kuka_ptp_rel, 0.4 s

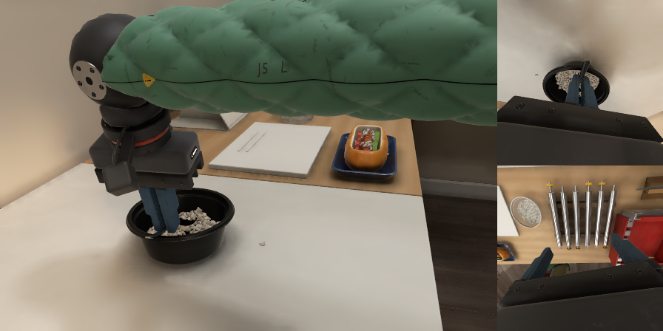R joints 2 114 13 99 116 -101 24, 589 -654 268, 0 0 -100, -17 -99 0, 110. L joints 108 28 -111 64 124 -83 104, 974 166 65, -8 -24 -97, 95 -31 0, 6. Torso joints 455. Camera 899 631 323, -6 -92 -38, -100 8 -3

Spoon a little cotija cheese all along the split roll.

R: PTP_REL {A1 0.06, A2 -0.16, A3 -0.12, A4 0.06, A5 -0.12, A6 0.05, A7 -0.01}
L: PTP_REL {A1 -5.08, A2 2.60, A3 6.80, A4 -4.33, A5 11.65, A6 -1.35, A7 -5.29}
L: GRIP(0.1)
SET_torso({t1 1.4})
